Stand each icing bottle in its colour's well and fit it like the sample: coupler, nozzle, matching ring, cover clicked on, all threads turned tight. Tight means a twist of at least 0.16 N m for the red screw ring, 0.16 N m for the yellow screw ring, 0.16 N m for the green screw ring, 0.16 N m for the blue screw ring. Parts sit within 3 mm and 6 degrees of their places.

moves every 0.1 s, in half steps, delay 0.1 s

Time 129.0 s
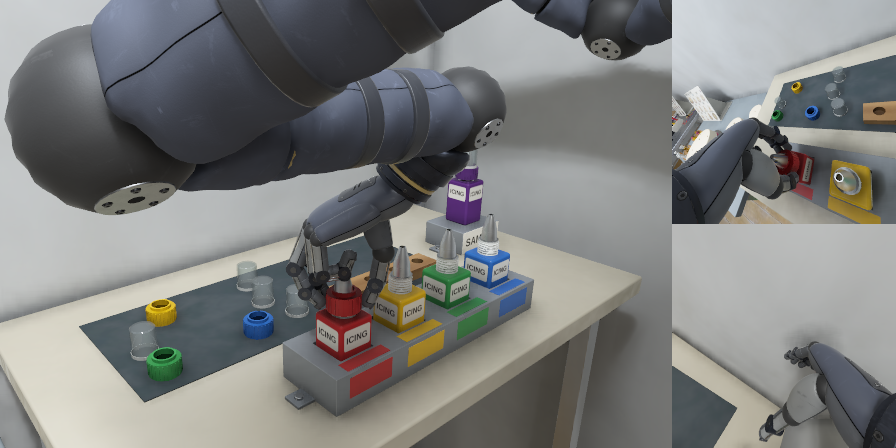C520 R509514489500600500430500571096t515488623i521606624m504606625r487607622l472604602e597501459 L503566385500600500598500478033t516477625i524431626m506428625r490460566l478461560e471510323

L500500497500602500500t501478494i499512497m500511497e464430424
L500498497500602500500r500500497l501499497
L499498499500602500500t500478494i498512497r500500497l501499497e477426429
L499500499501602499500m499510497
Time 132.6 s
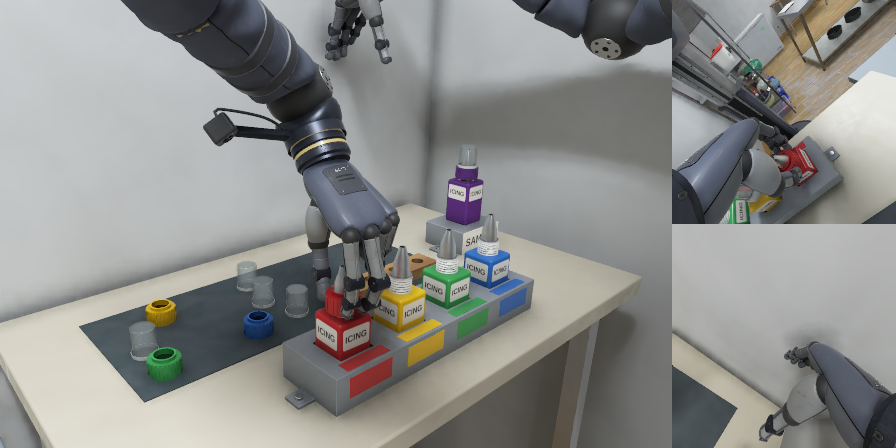C520 R509513489500600500430500571096t515488623i521606624m504606625r487607622l472604602e597501459 L503567384501600500443501582027t523474624i524431626m505431625r490458556l478458551e469482343

Lt500503500i500498500m500498500
Lt499504500i499497500m500497500
Lt499504500i499496500m500496500
Lt499503500
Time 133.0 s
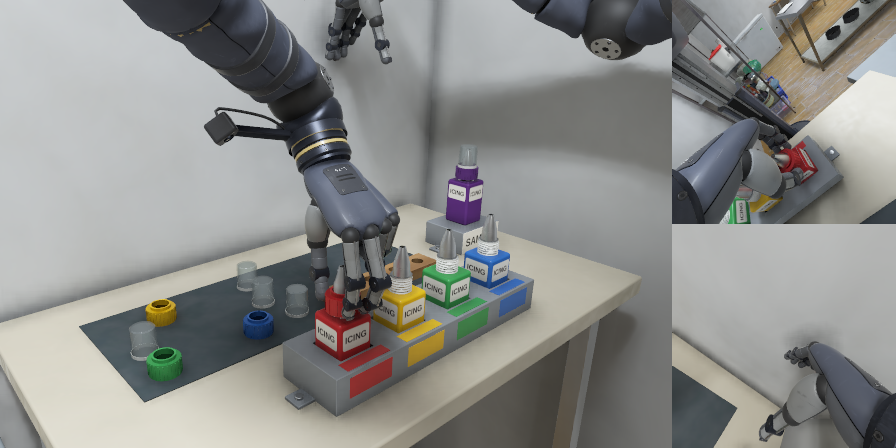C520 R509513489500600500430500571096t515488623i521606624m504606625r487607622l472604602e597501459 L503567385501600500444500583033t524476624i524428626m504429625r490458556l478458551e469482344

Li500499500
Lt496501501i500499500m501500500r500500503l500501501
Lt494501501r500501504l501503503
Lt494501500m502500500r500503504l501502505
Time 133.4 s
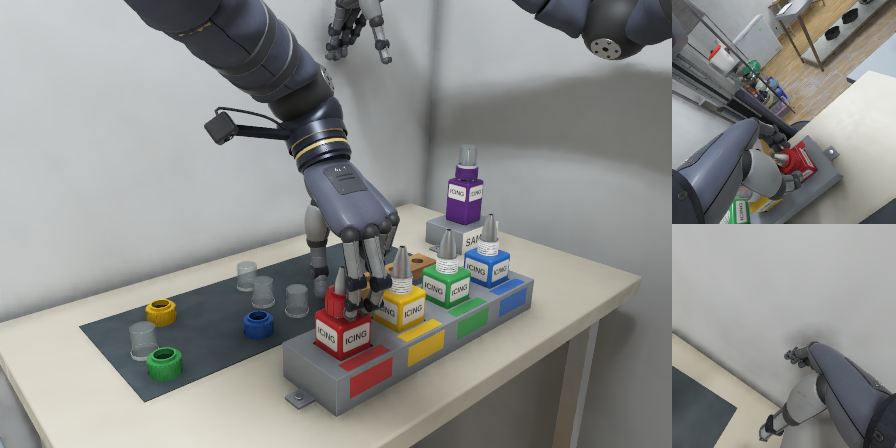C520 R509513489500600500430500571096t515488623i521606624m504606625r487607622l472604602e597501459 L503567385500600500445500583039t522480624i523425626m505426625r490458557l478459552e469482344

Lt495501500i501500500r500501505l500501503
Ll500500502
Lt498505500i500497500m500496500r500500504l500500502
Lr500500502
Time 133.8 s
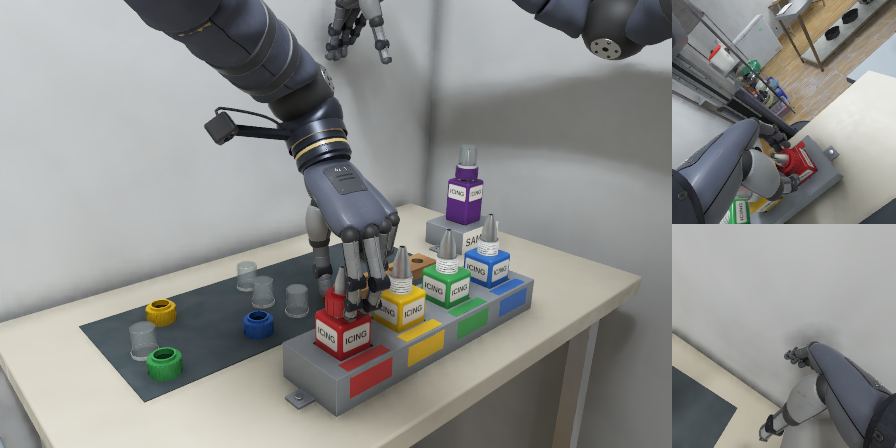C520 R509513489500600500430500571096t515488623i521606624m504606625r487607622l472604602e597501459 L503567385500600500445500583040t516481625i524425626m506426625r490459563l478461556e469482344

L500494500r500500502
L500476500r500500502l501500502
L496454501500494500500m500499500e491468487
L479430501500474500500e483458470
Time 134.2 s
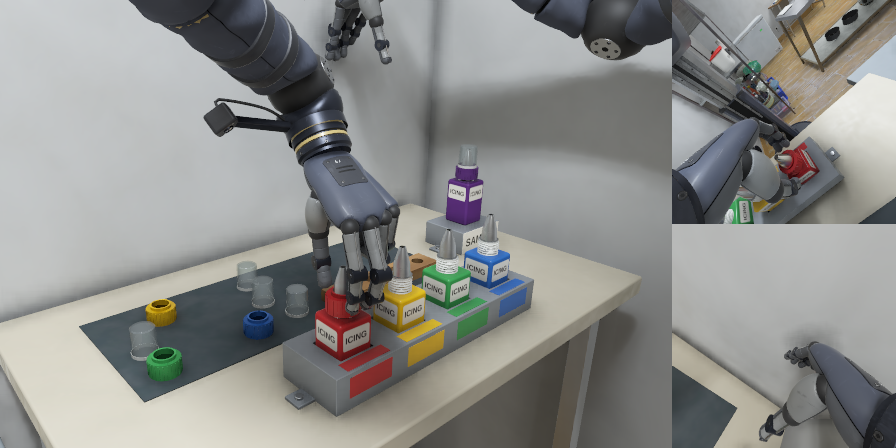C520 R509514489500600500430500571096t515488623i521606624m504606625r487607622l472604602e597501459 L503563385500600500444500583048t515485624i523422626m506422625r490460566l479461558e468481343

L456422500500452500500l500500501e475458447
L432450501500434500500e474474431
L416488502500424500500
L411516504500420500500
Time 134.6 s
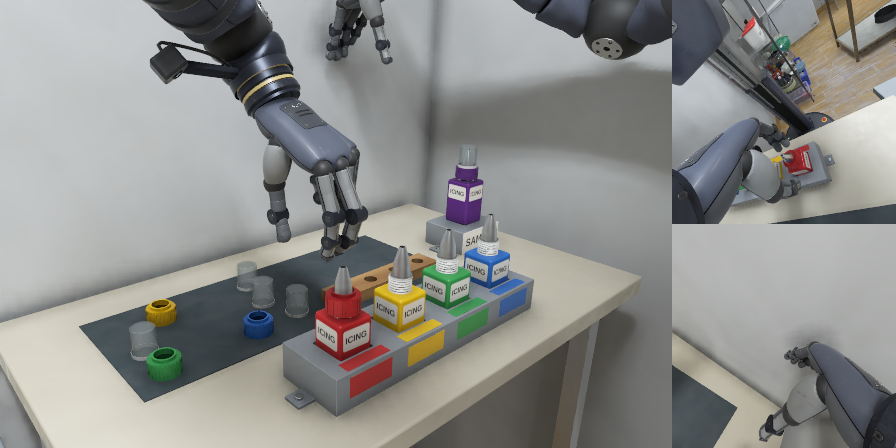C520 R509513489500600500430500571096t515488623i521606624m504606625r487607622l472604602e597501459 L492551385500600500417500555048t515485624i523422626m506421625r490460566l479461559e464473333

L414534504500420500500e489520444
L419544505500420500500e493520449
L425550502501420501500e495528450
L428556502501420501500e497532453
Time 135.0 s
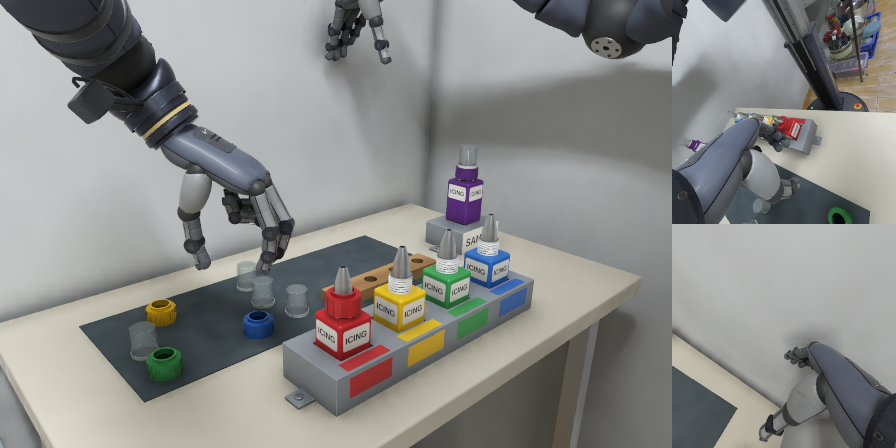C520 R509514489500600500430500571096t515488623i521606624m504606625r487607622l472604602e598501459 L473558386501600500400501497048t515485624i523422626m506421625r490460566l479461560e461477321

L431562502501422501500e500532462
L436566502501428501500e502532470
L446568501501436501500e503534480
L463558502501456501500
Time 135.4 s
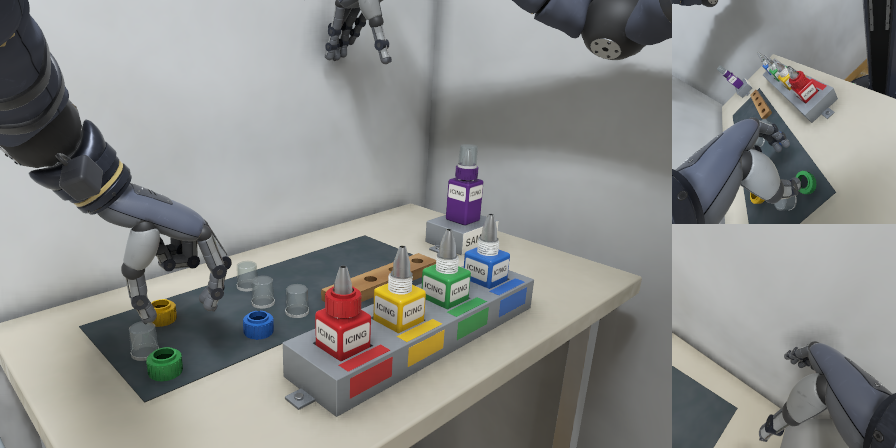C520 R509513489500600500430500571096t515488623i521606624m504606625r487607622l472604602e597501459 L458572386500600500418500443048t515485624i523422626m506421625r490460566l479461560e461484313

L480544502501476501500
L494526503501490501500
L499514501
L501506501500500500500
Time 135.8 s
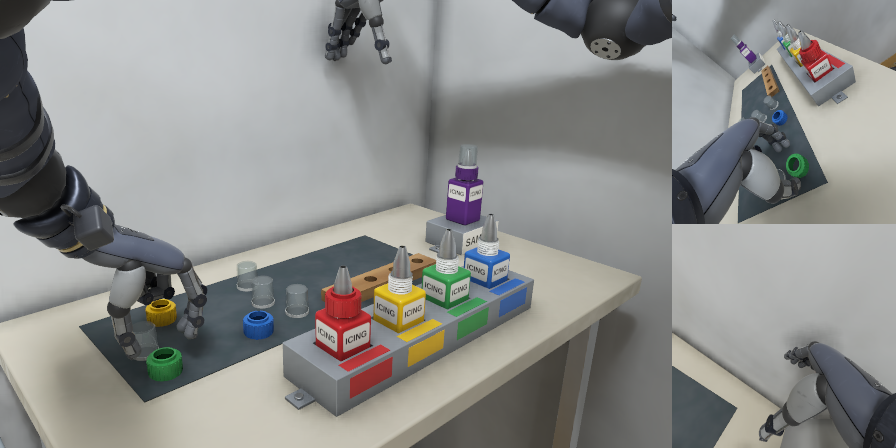C520 R509513489500600500430500571096t515488623i521606624m504606625r487607622l472604602e597501459 L454580387500600500429500430048t515485624i523422626m506421625r490460566l479461560e462490312

hold
hold
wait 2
Le505516487
Le508528482
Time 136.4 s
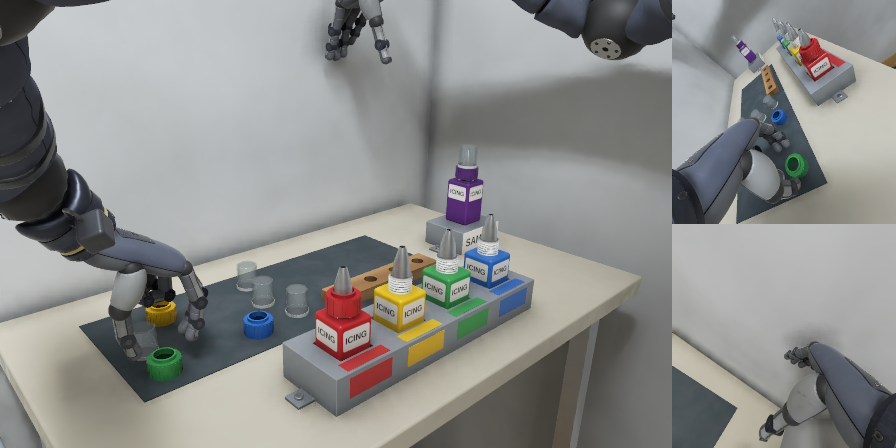C520 R509513489500600500430500571096t515488623i521606624m504606625r487607622l472604602e597501459 L454581387500600500429500430048t515485624i523422626m506421625r490460566l479461560e462490312

Le509530483
Le510530485
Le510532488
Le512532489
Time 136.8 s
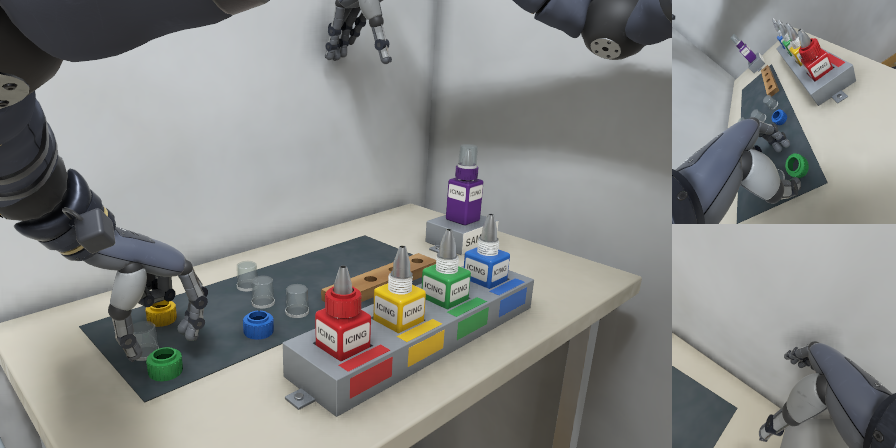C520 R509513489500600500430500571096t515488623i521606624m504606625r487607622l472604602e597501459 L454581387500600500429500430048t515485624i523422626m506421625r490460566l479461560e464497309

Le513532491
Le514534492
L501506499t500495500i500506500m500505500
L501518499e510522502
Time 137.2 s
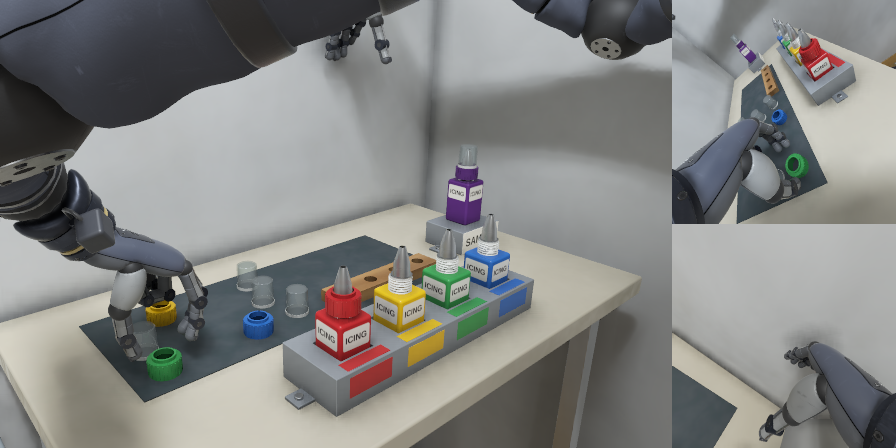C520 R509513489500600500430500571096t515488623i521606624m504606625r487607622l472604602e597501459 L454581387500600500429500430048t515485624i523422626m506421625r490460566l479461560e467504307

L500528500t500495500i500506500m500505500
L501532501t500496500i500507500m500505500
L501524501t500496500i500506500m500505500
Lt499496500i500507500m500505500
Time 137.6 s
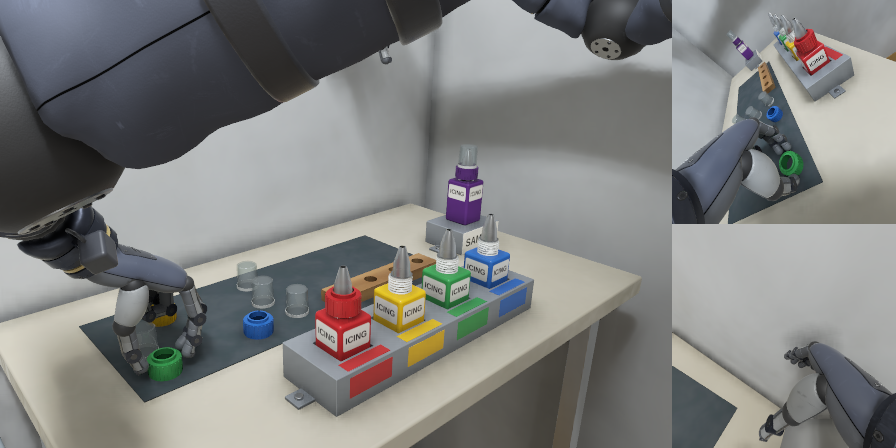C520 R509513489500600500430500571096t515488623i521606624m504606625r487607622l472604602e597501459 L454586387500600500429500430037t516480624i523429626m506427625r490460566l479461560e469508309

L500502500t500501500i500501499m500505500
Lt500499500i500503499m500501500
Lt501492499i500505499m500502499r500500499l500500499
Lt501485497i499507498m500503498r500500497l501500497
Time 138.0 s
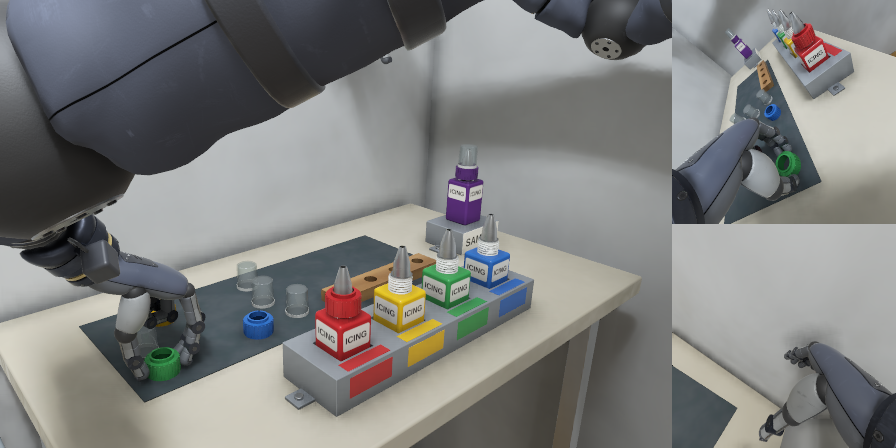C520 R509513489500600500430500571096t515488623i521606624m504606625r487607622l472604602e597501459 L454587387500600500429500430033t515481625i524433625m506432626r490460566l479461560e469509309

Lt501481496i499509498m500506498
Lr500500497
L501492499t502483496i499510498m500507498r500500497l501500497
L503474500500498500500
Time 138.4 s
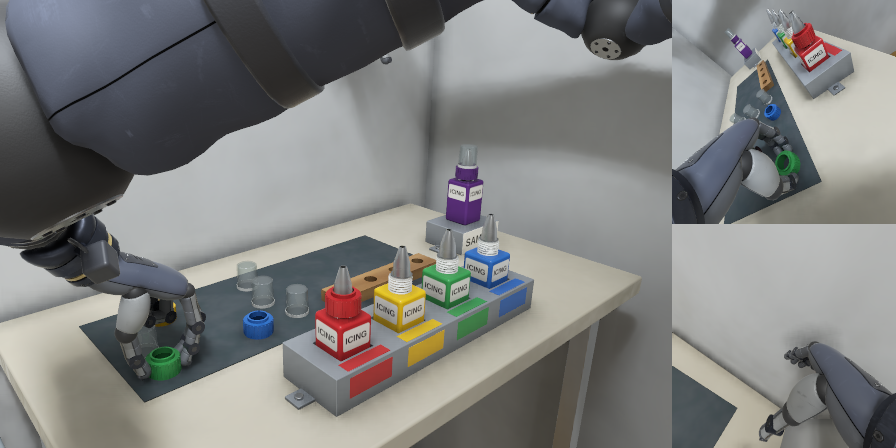C520 R509513489500600500430500571096t515488623i521606624m504606625r487607622l472604602e597501459 L454587387500600500429500430030t515478624i524434626m506431625r490460563l479461557e469509309

L513450505500488500500r500500497
L535422511499468501500r500500497l500500498
L553412516499452501500e484450433
L563428518500446500500i498510497r500499497l500499498e488454446
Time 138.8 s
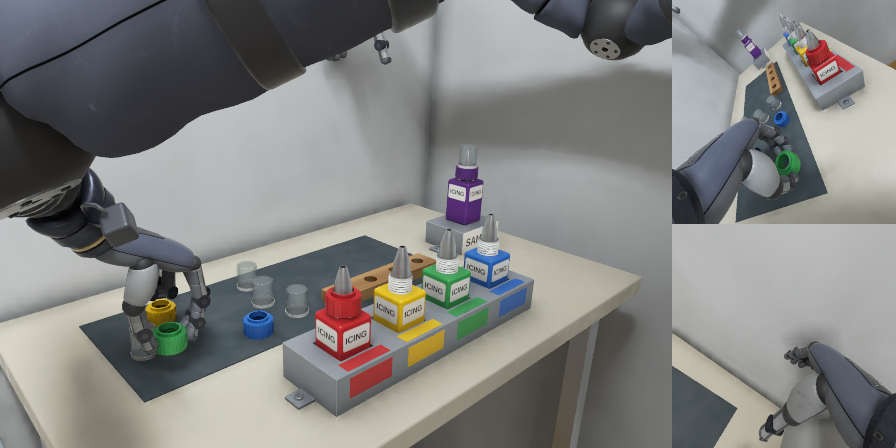C520 R509514489500600500430500571096t515488623i521606624m504606625r487607622l472604602e597501459 L458577388500600500437499422030t515477624i524434626m506431625r490460560l479461554e467504302

L564448519501446499500
L563458520501448499500
L562464519500450497500e495478491
L562470519500450497500r499499499l500499499
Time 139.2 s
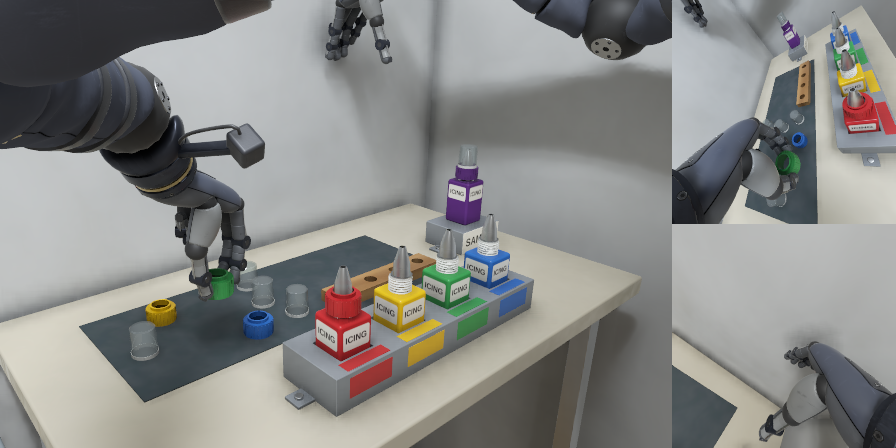C520 R509513489500600500430500571096t515488623i521606624m504606625r487607622l472604602e597501459 L471564392499600500472499404030t515477624i524434626m506432625r490459558l479460552e465496293

L563472520500450500500
L571472523500446500500
L580472527500438500500t503484496r500499499l500499500
L590472531500430500500
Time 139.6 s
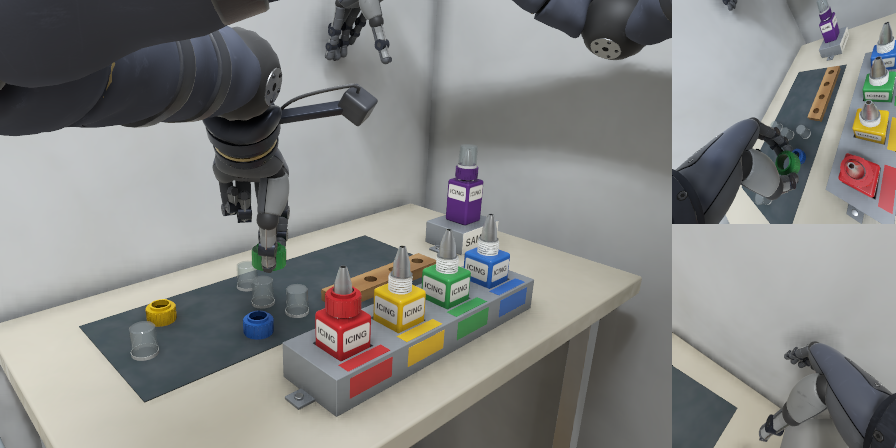C520 R509513489500600500430500571096t515488623i521606624m504606625r487607622l472604602e597501459 L485558396500600499509499400030t515477624i524434626m506432625r490458557l479459551e465498296

L598472534500424500500
L606476537500418500500
L612482538499416501500
L608486533499424501500e585544664
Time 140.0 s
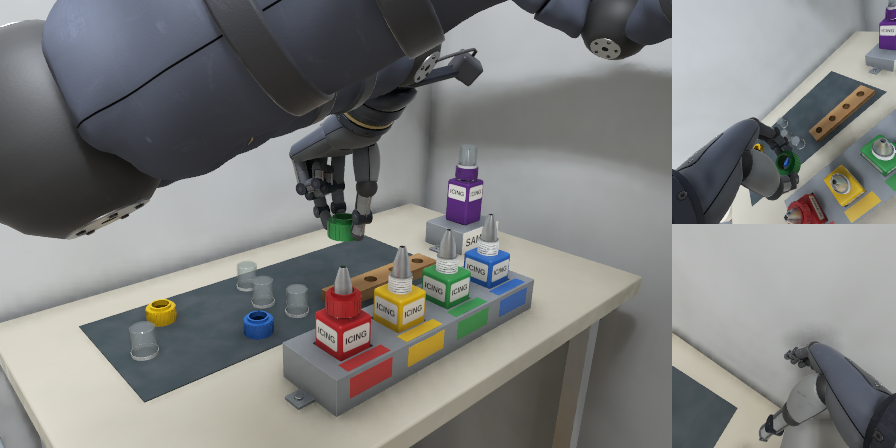C520 R509513489500600500430500571096t515488623i521606624m504606625r487607622l472604602e597501459 L506552403501600500561500421030t516478624i524434626m506432625r490458556l478458551e472513319

L590492528499444501500e545464647
L566498520499458501500e513398633
L550502516497462500500e516388617
L545506513497468500500e533424590
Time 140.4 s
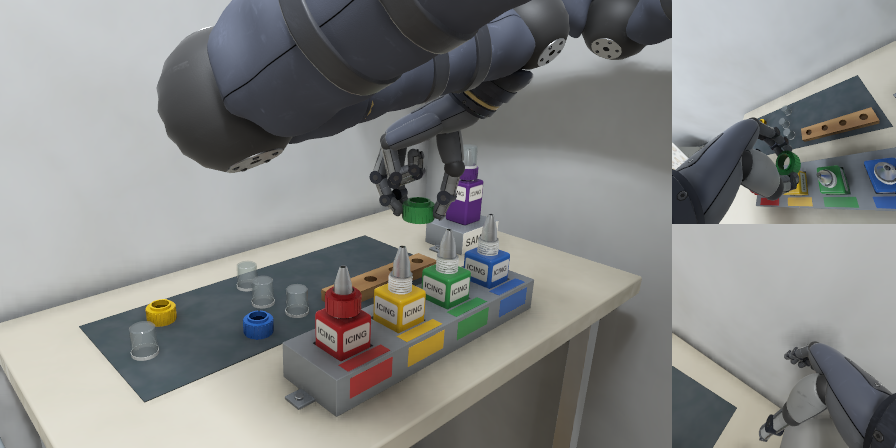C520 R510513489500600500430500571096t515488623i521606624m504606625r487607622l472604602e597501459 L526550409500600501589500455030t516478624i524434626m506432625r490458556l478458551e483509351

L542512513499476501500e538460563
L529514508500484500500e530482538
L514510503e511484517
L503506500
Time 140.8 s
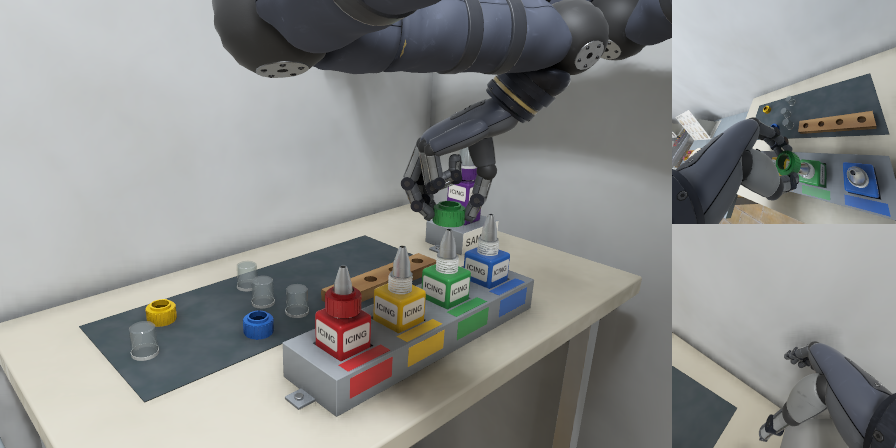C520 R509514489500600500430500571096t515488623i521606624m504606625r487607622l472604602e597501459 L535552412499600500596501473030t516478624i524434626m506432625r490458556l478458551e490498366

hold
hold
hold
hold
